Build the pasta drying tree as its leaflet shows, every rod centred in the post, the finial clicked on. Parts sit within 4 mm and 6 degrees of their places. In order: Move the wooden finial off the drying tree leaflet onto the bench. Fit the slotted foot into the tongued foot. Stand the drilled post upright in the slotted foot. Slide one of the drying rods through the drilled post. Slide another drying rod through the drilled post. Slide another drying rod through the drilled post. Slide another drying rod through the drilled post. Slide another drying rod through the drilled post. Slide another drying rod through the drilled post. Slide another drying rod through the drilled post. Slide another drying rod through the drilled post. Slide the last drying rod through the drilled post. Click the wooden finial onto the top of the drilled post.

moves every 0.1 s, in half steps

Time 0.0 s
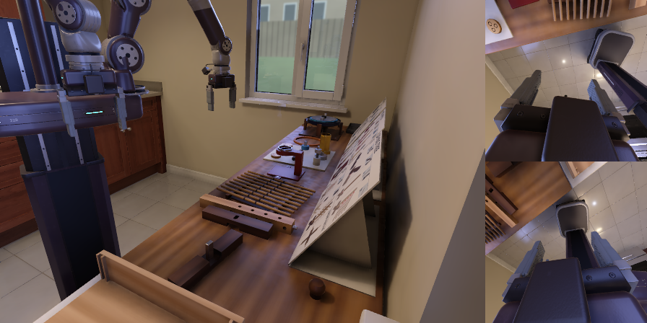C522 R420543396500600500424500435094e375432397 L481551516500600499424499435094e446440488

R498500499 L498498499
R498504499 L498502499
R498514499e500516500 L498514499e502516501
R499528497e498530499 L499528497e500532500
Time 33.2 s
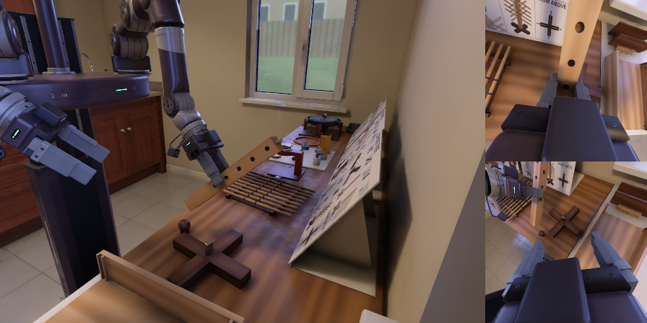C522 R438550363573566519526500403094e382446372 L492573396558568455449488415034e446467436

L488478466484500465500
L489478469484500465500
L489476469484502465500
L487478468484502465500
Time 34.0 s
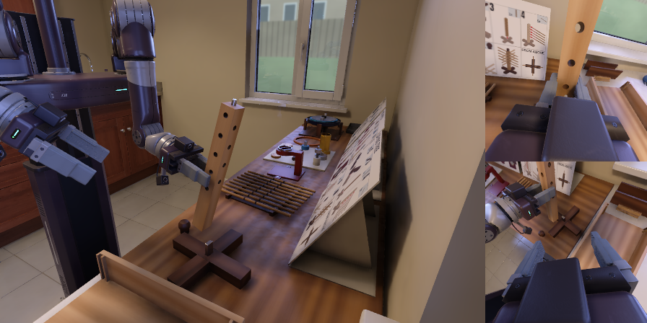C522 R438550363573566519526500403094e382446372 L487565383580524445444496417034e435483426

L486480472485500468500
L487486477487500470500
L489500484491502478500
L492520493495502490500
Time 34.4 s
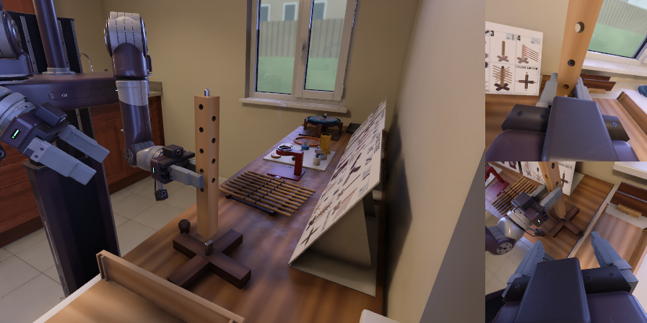C522 R438550363573566519526500403094e382446372 L485563377582502443443500418034e431494424

L497524501497500497500
L499512504
hold
hold
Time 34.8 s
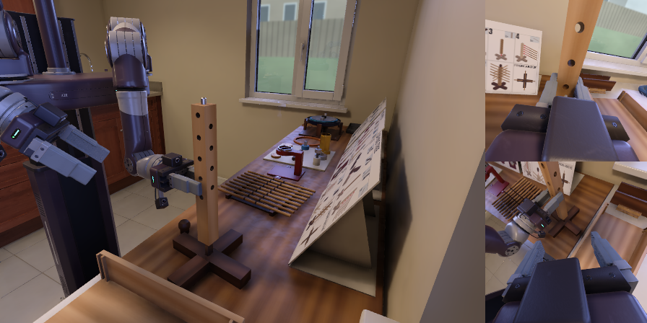C522 R438550363573566519526500403094e382446372 L485566377582500443443500418034e431499425

hold
L501496503501502498500
L503496505501504498500
L501498504500504500500
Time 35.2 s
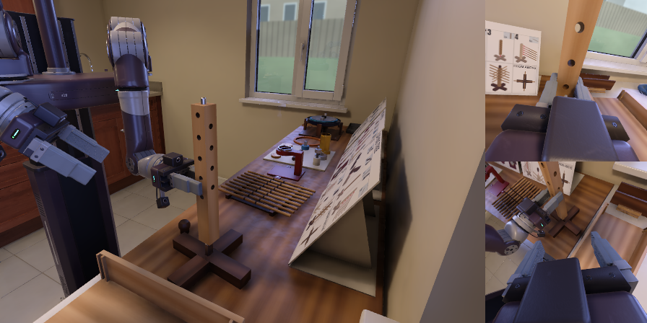C522 R438550363573566519526500403094e382446372 L485566377581500442442501419034e432499425

hold
hold
hold
L499504502
L499510502499498497500
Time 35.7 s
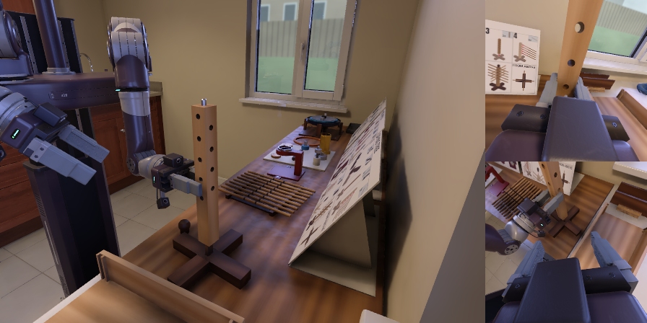C522 R438550363573566519526500403094e382446372 L485567377581500442442501419034e432499425

L499512504
L499510504501500498500
L499508504
L501508503
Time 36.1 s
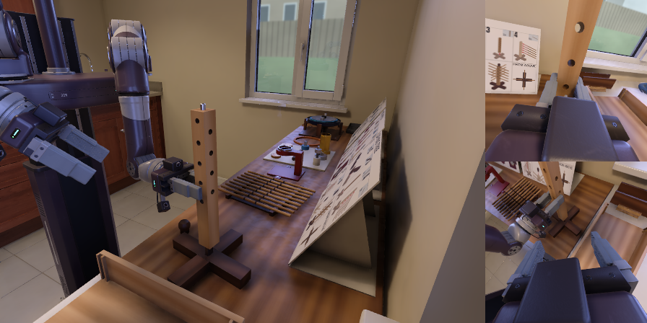C522 R438549363573566519526500403094e382446372 L485569377581499442442501419034e432502425

L501510503
hold
hold
hold
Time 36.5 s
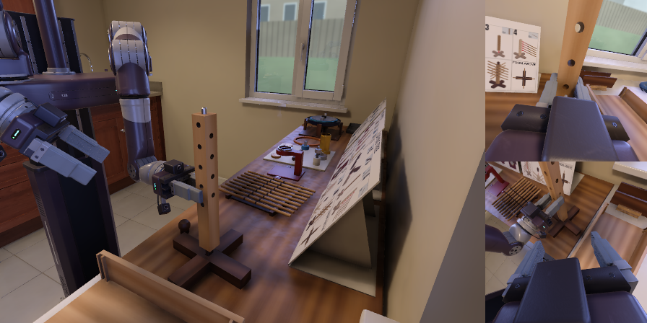C522 R438550362573566519526500403094e382446372 L485571377581500442442501419034e432504425

hold
hold
L499504502
L499514502
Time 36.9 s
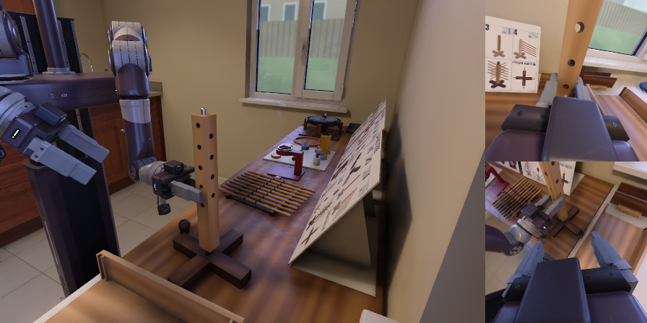C522 R438550363573566519526500403094e382446372 L485571377582499442442501418034e431504426

L499520504
L499520504
L499518504
L499514502
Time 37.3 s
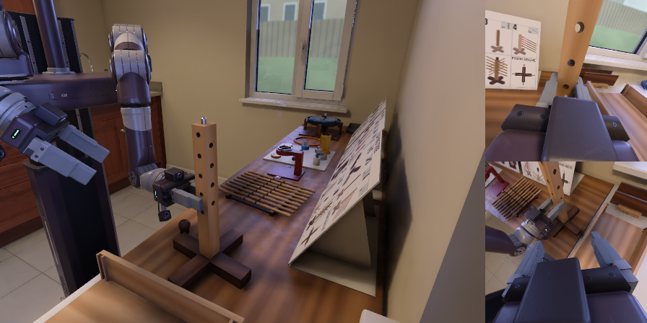C522 R438550363573566519526500403094e382446372 L485576377582499442442501418034e431509426

L499508502
hold
hold
hold
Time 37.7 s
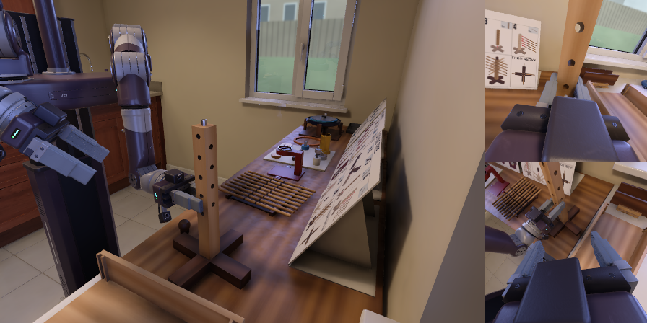C522 R438550363573566519526500403094e382446372 L485576377582499442442501418034e431511427

R499498502500500500460 L499502504500500500522
R499498502500500500460 L499502504
R499498504500500500460
R499498504500500500460
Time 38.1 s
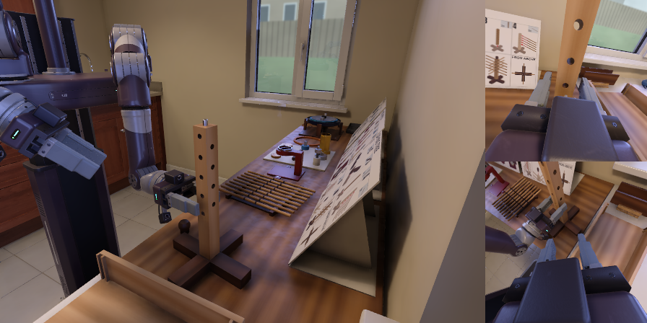C522 R438550363573566520526500403031e382446371 L485577377582499442442501418056e431511427

R499498504500500500460
R499498502500500500484
hold
hold
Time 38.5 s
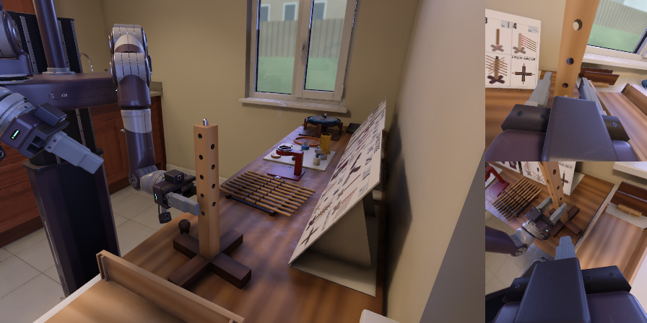C522 R438550362573566520526500403000e382446371 L485577377582499442442501418056e431511427

R504494506501502503500 L488498511
R512488508509506505500 L469498523
R523482512516510510500 L458502545501500503500
R531478515523514512500 L459512566506498506500
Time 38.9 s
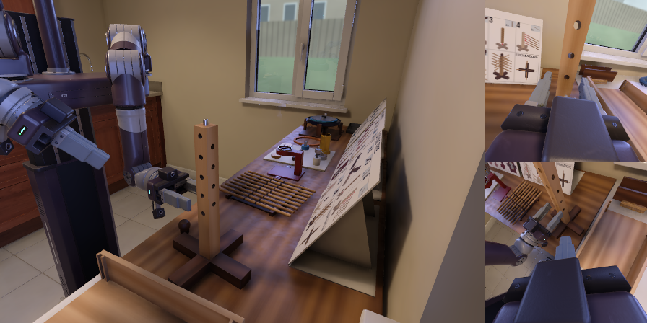C522 R441547364570568521520510403000e384444373 L478578383581501442442502419056e428509426

R539474517527516513500 L475522587511498512500
R539472515527516513500 L504534602515496518500
R541472516528516516500 L521542613518494521500
R542470518528516516500 L527546615520494523500
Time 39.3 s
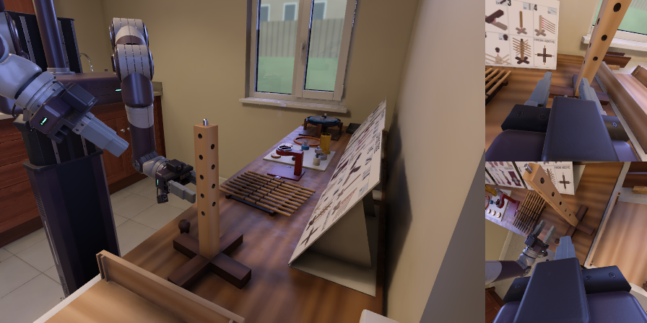C522 R450542367565571528507531405000e389441375 L479585404582518445444504418056e433506428

R542470518531516515500 L525544616521496524500
R540470518531518515500 L523544615521496524500
R539470517531518515500 L523544613521494524500
R539470517529516514500 L523540607523496527500
